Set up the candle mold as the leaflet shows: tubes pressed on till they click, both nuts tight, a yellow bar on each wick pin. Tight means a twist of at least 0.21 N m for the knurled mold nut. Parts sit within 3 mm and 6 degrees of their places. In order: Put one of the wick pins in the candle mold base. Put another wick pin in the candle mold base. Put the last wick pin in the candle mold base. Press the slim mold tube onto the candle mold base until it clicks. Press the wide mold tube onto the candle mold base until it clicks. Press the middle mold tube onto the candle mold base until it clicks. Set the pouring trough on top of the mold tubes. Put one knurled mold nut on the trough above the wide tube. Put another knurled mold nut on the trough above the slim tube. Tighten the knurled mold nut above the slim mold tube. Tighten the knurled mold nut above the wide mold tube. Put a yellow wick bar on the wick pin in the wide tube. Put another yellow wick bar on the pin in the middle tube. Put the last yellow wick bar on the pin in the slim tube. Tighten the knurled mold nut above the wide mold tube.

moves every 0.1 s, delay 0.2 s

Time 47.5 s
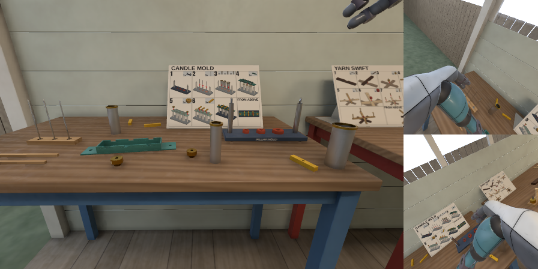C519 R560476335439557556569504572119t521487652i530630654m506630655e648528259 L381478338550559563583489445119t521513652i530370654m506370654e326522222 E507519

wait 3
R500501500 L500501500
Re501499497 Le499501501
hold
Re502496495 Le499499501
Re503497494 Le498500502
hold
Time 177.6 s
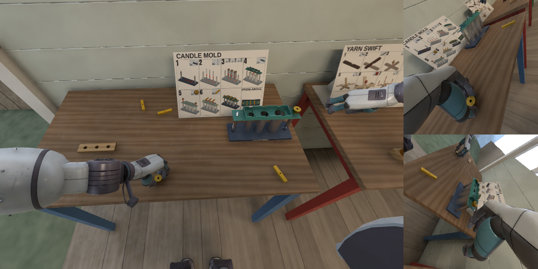C555 R636633367510588546402500520045t521525653i533590655m509590654e671540238 L456670312500600500439500420023t521465653i534421655m509421655e338567263 E497555

Lt500493499i500505499m500501499
L500499500t501489497i499506498m500502498
L500492500t501490498i499505499
L500485500i499506499m500504499
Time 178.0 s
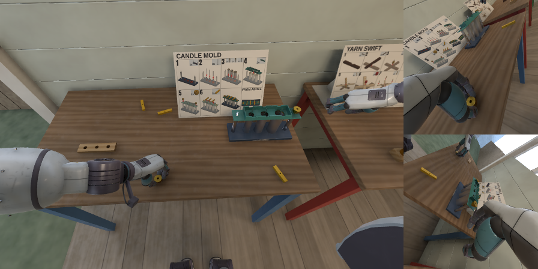C555 R636633367510588546402500520045t521525653i533590655m509590654e671540238 L456670312500600500439500420022t521466654i534422655m509423655e338567263 E497555

L500483500t501491498
L500484499t501490498i499507498
L500490500t501489497m500505498
Lt502488497i499508498
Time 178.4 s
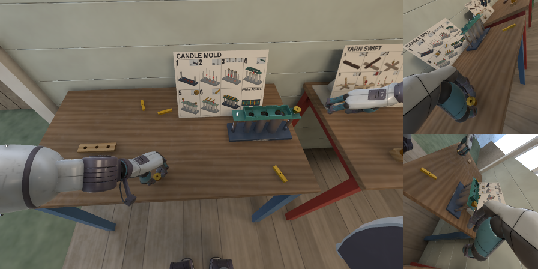C555 R636633367510588546402500520045t521525653i533590655m509590654e671540238 L456664312500600500439500420021t521464653i534423655m509423655e337565262 E497555

Li499507498
hold
L502499501500499500500
L510495507500498500500
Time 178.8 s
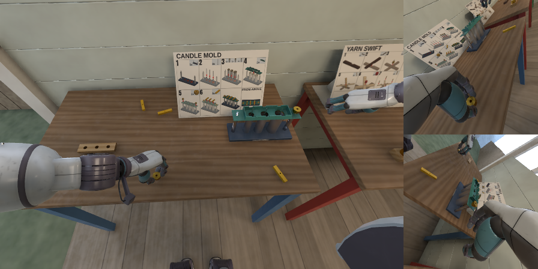C555 R636633367510588546402500520045t521525653i533590655m509590654e671540238 L456662312500600500439500420020t521464653i534423655m509423654e336563261 E497555

L520490514500496500500e513504527
L531486522500494500500e521506541
L538483528500493500500
L542481530500492500500
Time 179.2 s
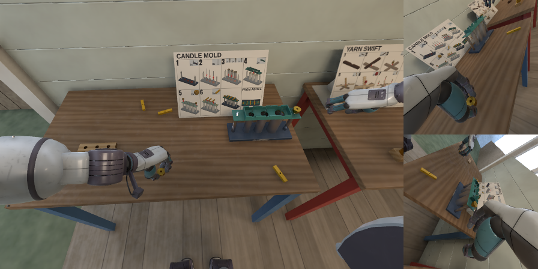C555 R636633367510588546402500520045t521525653i533590655m509590654e672540238 L462659317500600500443500418020t521464653i534423655m509423654e339565267 E497555

L542480531500492500500e536508551
L542480530500492500500e538505550
L542480530500491500500e540504547
L543479530500491499500e542503543
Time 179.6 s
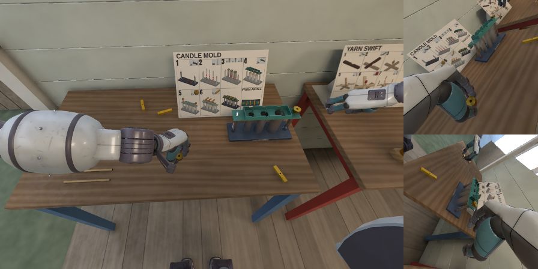C555 R636633367510588546402500520045t521525653i533590655m509590654e671540238 L477652328501600499452500412020t521464653i534423655m509423654e352568288 E497555

L543479531501492499500e543501540
L542480530501492500500e545500538
L542481530500492500500e547499535
L543480531500492500500e547497532
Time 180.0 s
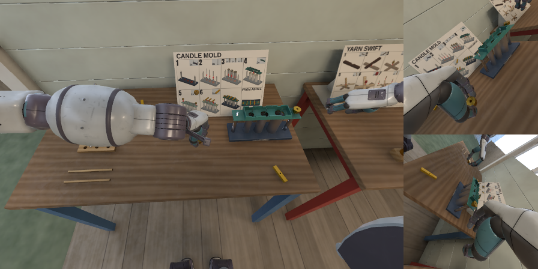C555 R636633367510588546402501520045t521525653i533590655m509590654e671540238 L496644341502600499464500407020t521464653i534423655m509423654e370569307 E497555

L543480531501492500500t503488497e548496530
L543480530501491500500e548496527
L542480530501491499500e548495524
L541480530501492499500e547494521
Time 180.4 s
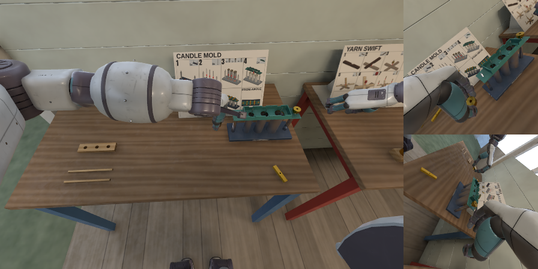C555 R636633367510588546402501520045t521525653i533590655m509590654e671540238 L517634356502600498477499403020t522464653i534423655m509423654e391568322 E497555

L538486527501493499500e544496517
L526500518501495500500
L513512510501497500500
L504512504
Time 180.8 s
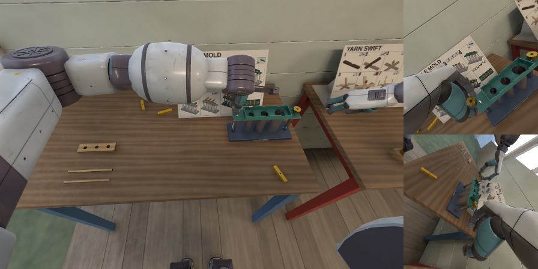C555 R636633367510588546402500520045t521525653i533590655m509590654e671540238 L534627368503600499489499401020t522464653i534423655m509423654e411566331 E497555

L500504500
L499499500
hold
hold
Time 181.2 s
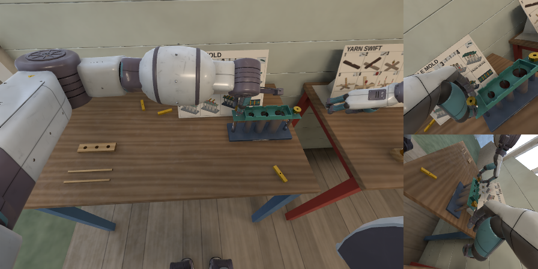C555 R636633367510588546402500520045t521525653i533590655m509590654e671540238 L536631370503600499491499400020t522464653i534423655m509423654e416568332 E497555

hold
L500504500
L500508500
L500511500
